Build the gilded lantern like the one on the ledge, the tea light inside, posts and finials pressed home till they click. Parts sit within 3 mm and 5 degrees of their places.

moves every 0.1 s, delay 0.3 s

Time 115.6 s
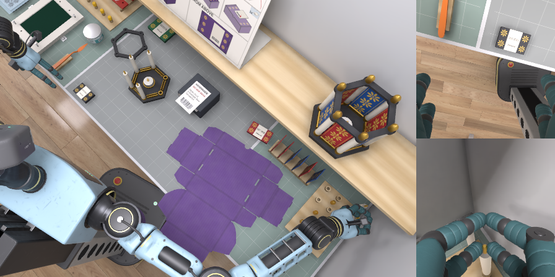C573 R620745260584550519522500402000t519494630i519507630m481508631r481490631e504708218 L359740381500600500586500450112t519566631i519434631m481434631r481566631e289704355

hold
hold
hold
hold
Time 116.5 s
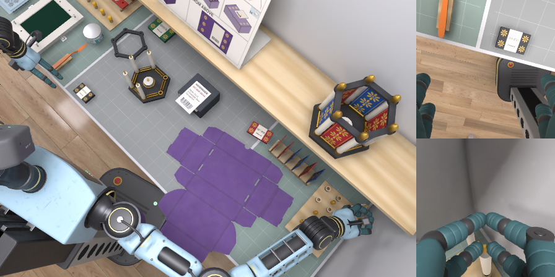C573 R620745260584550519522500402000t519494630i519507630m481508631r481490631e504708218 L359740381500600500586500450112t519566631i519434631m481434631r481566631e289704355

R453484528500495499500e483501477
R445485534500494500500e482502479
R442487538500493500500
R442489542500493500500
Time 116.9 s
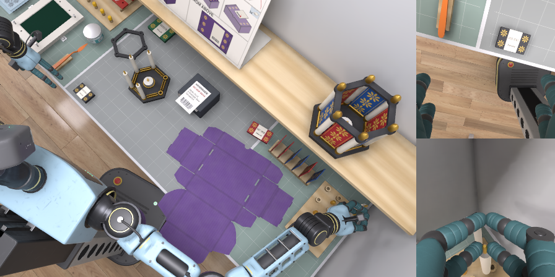C573 R613742264584550520523500403000t519494630i519507630m481508631r481490631e500708212 L359740381500600500586500450112t519566631i519434631m481434631r481566631e289704355

R443491544500492500500
R444492545500492501500
R445492546501492501500e500501499
R445492547501492500500e504502503
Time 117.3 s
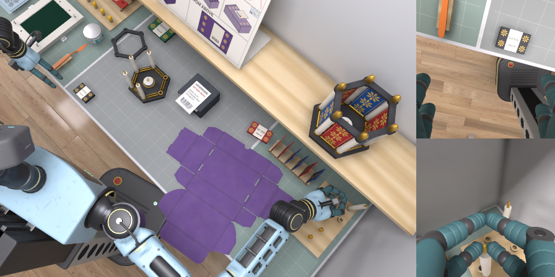C573 R597738275583550525529500404000t519494630i519507630m481508631r481490631e496708208 L359740381500600500586500450112t519566631i519434631m481434631r481566631e289704355

R445492548501493500500e507503507
R445492548500493500500e512501511
R446492548500492500500e514501515
R446492547500492501500
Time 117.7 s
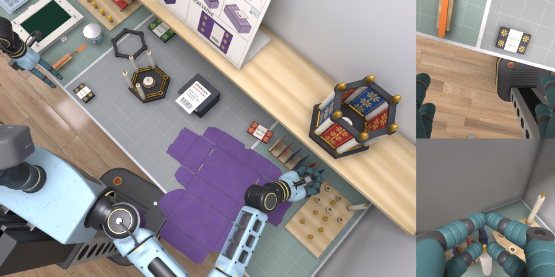C573 R579736290581550532537500407000t519494630i519507630m481508631r481490631e495708207 L359740381500600500586500450112t519566631i519434631m481434631r481566631e289704355

R447492547500492501500
R447491547500493500500
R447491547500493500500
R447491548500493500500
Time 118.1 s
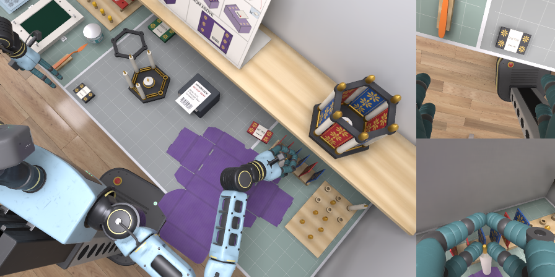C573 R559733308577550539545500411000t519494630i519507630m481508631r481490631e501708213 L359740381500600500586500450112t519566631i519434631m481434631r481566631e289704355

R447490548500493500500
R447490547500493500500
R447490547500493500500
R447490546501493500500e517494559 Le501500500
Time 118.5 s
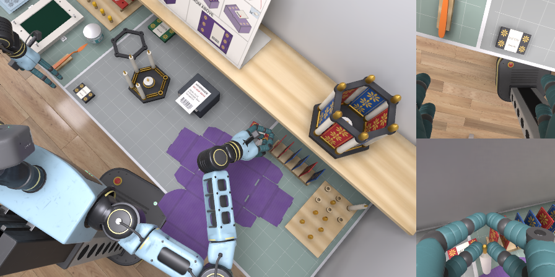C573 R544731322575550544551500414000t519494630i519507630m481508631r481490631e507708222 L359740381500600500586500450112t519566631i519434631m481434631r481566631e289704355

R447490546501493500500
R447490546500493500500
R447491547500493500500
R447491547500493500500
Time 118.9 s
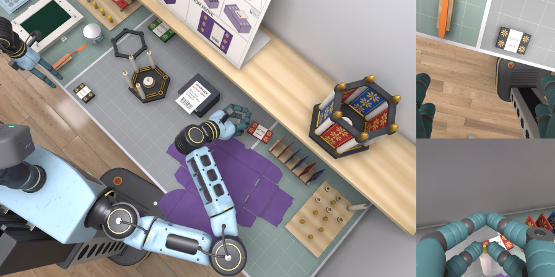C573 R527728338571550550558500418000t519494630i519507630m481508631r481490631e514707239 L359740381500600500586500450112t519566631i519434631m481434631r481566631e289704355

R447491546500493500500
R446492546500493500500e487492565
R446493546501493500500e482490562
R446496546501493500500
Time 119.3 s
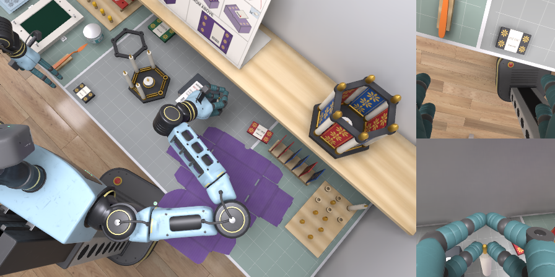C573 R508724356567550555564499423000t519494630i519507630m481508631r481490631e515704267 L359740381500600500586500450112t519566631i519434631m481434631r481566631e289704355

R447499546501493500500
R447504546500493500500
R448510545500493501500
R450519543500493501500
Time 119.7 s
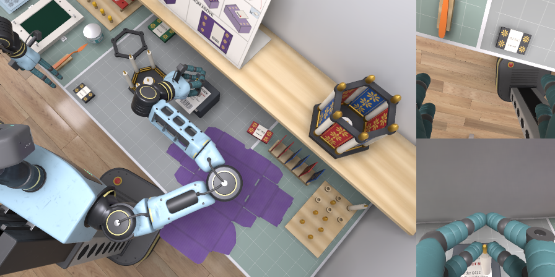C573 R492723370563550560569499428000t519494630i519507630m481508631r481490631e511702283 L359741381500600500586500450112t519566631i519434631m481434631r481566631e289704355

R453528540501492500500
R458536536501492500500
R464540530501493500500e473513526
R474538521e480508518
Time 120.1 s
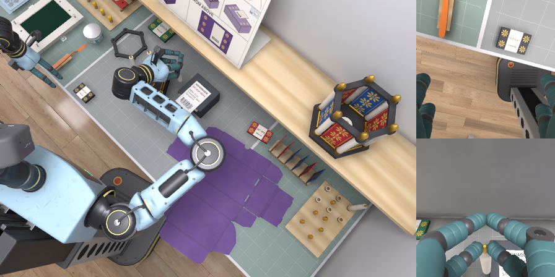C573 R475725385559550563574499433000t519494630i519507630m481508631r481490631e500702300 L359741382500600500586500450112t519566631i519434631m481434631r481566631e289704355

R484531513e485503512
R493520506e494504505
Re497502502
hold
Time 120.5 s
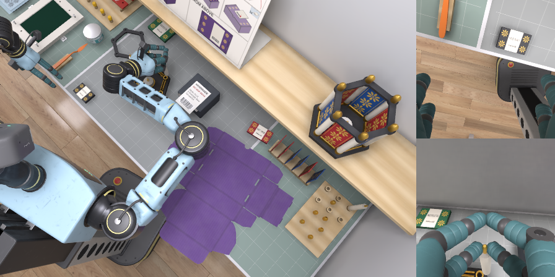C573 R461739397554550568579499438000t519494630i519507630m481508631r481490631e489706311 L358740382500600500586500450112t519566631i519434631m481434631r481566631e289704355

hold
R500499498500499500500
hold
hold
